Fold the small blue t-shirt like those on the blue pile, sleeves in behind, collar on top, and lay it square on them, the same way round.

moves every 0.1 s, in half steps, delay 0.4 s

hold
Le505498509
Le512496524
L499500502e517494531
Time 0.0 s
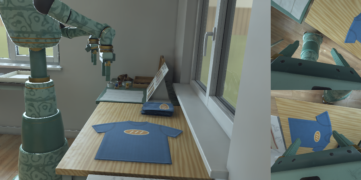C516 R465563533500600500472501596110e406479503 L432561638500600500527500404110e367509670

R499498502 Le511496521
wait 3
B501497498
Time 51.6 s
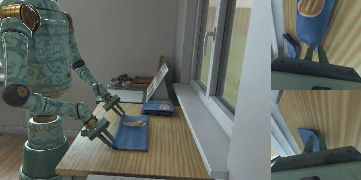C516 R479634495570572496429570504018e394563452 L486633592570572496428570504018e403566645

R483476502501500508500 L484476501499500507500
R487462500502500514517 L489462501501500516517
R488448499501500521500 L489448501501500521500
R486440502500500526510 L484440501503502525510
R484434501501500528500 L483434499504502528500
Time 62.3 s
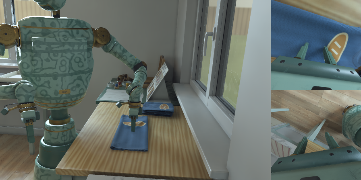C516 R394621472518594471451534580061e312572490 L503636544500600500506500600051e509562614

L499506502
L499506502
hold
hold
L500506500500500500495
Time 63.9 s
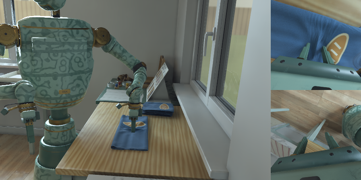C516 R394621472518594471451534580061e312572490 L503638544501600500506500600040e509563614

L499504502500500500497
hold
hold
hold
L499504502499500502494
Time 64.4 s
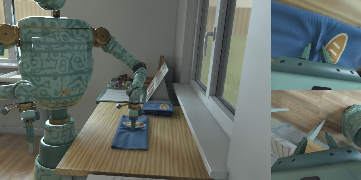C516 R394621472518594471451534580061e312572490 L503638544501600500506500600030e508563614

hold
hold
hold
L500506500502500501495
hold
L499504502500500500500
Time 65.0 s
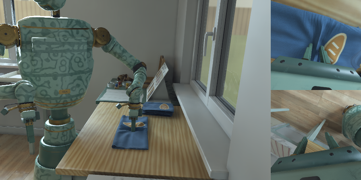C516 R394621472518594471451534580061e312572490 L503638544501600500506500600025e509563614

hold
L500504500500500500494
hold
hold
L499506502
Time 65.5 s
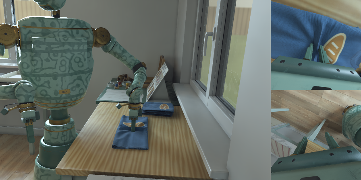C516 R394621472518594471451534580061e312572490 L503638544501600500506500600020e509563614

L499506502499500502495
L499504502
hold
hold
L499504502502500501496
hold
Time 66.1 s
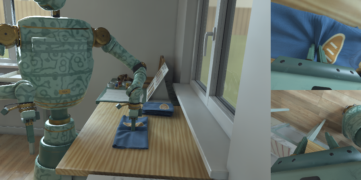C516 R394621472518594471451534580061e312572490 L503638544501600500506500600011e508563614

L499506502
L499506502500500500500
L499504502
hold
hold
hold
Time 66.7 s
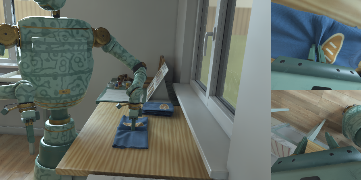C516 R394621472518594471451534580061e312572490 L503638544500600500506500600007e509563614

L499506502
hold
L499504502
hold
hold
hold
hold
L499506502
hold
hold
L499504502
hold
hold
hold
L499506502
hold
L499504502
hold
hold
hold
L499506502
hold
L499504502
hold
hold
hold
L499506502
hold
hold
L499504502
hold
hold
hold
L499506502
hold
L499504502
hold
hold
hold
hold
L499506502
hold
hold
L499504502
hold
hold
hold
L499506502
hold
L499504502
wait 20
L500500500500500500500
hold
hold
hold
L500500500
hold
hold
hold
L500500500500500500504
hold
L500500500500500500495
L500500500500500500495
hold
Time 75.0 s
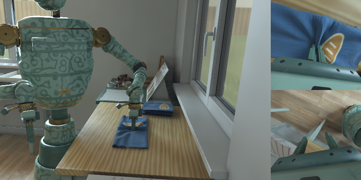C516 R394621472518594471451534580061e312572490 L503637544501600500506500600007e509563614

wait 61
L499496502
L499492502
L499486502
L500480500
L500478500500500500490
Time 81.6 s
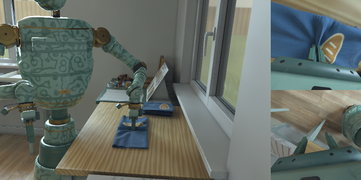C516 R394621472518594471451534580061e312572490 L503637544501600500506500600006e509563614

L500476500
L500474500
L500472500502500501500
L499472502
L500472500
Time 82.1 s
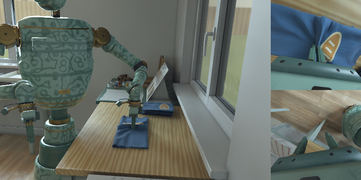C516 R394621472518594471451534580061e312572490 L503634544501600500506500600005e510561615

L500470500
L500468500
L500466500
L498466499
L500466500
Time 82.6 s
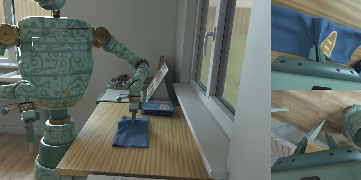C516 R394621472518594471451534580061e312572490 L502628545500600501506499600005e512558615

L499464502
L499464502
L500464500
L500464500
L500464500
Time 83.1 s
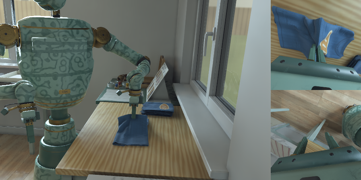C516 R394621472518594471451534580061e312572490 L502618544500600500506500600005e515554615

L500464500
L500462500
L500464500
L500464500
L500464500
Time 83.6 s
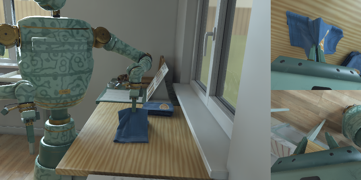C516 R394621472518594471451534580061e312572490 L502609544501600500506500600005e517549615

L499464502
L500464500
L500466500
L500466500
L497468500
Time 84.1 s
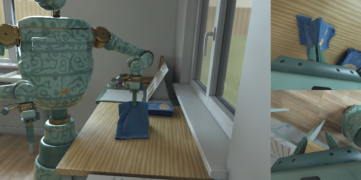C516 R394621472518594471451534580061e312572490 L503600544501600500506500600005e519544615

L499468502
L500470500
L500470500
L500472500
L500474500
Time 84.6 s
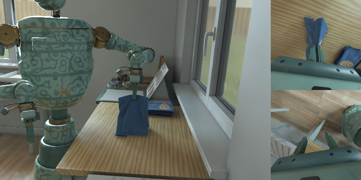C516 R394621472518594471451534580061e312572490 L502591544500600500506500600005e521540614

L500476500500500503500
L500478500
L500478500
L499480502
L499482502
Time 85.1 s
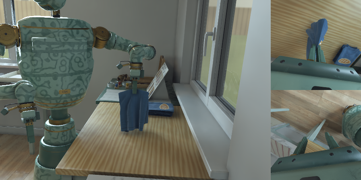C516 R394621472518594471451534580061e312572490 L502583544501600500506500600005e522537614

L500490500
L500496500
hold
hold
hold
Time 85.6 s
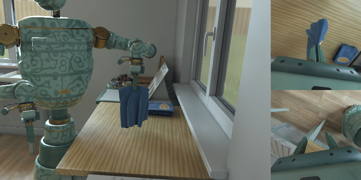C516 R394621472518594471451534580061e312572490 L502578544499600500506500600005e523534613

hold
hold
hold
hold
hold
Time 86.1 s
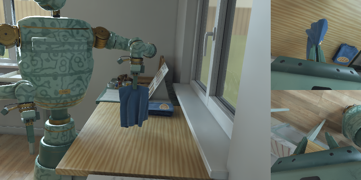C516 R394621472518594471451534580061e312572490 L502578544499600500506500600005e523534613

hold
hold
hold
hold
L500494510500494500500
